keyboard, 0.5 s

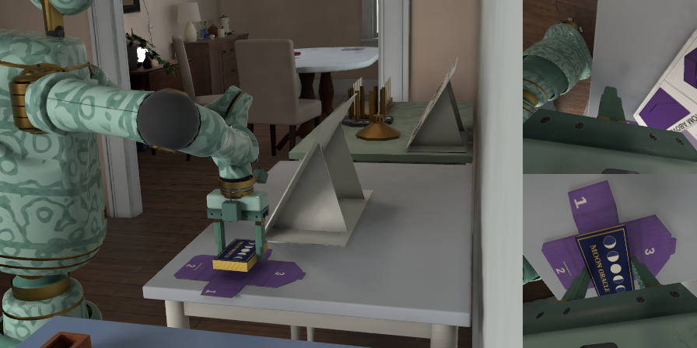R -64 490 1265, 0 100 0, 95 0 -32, 69. L -92 460 1590, -8 97 -24, 96 0 -30, 0. Base. Camera 530, -1 26 97, 100 5 0

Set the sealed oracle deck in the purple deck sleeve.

R> d21 w28 x9 B -24 -22 -0.2
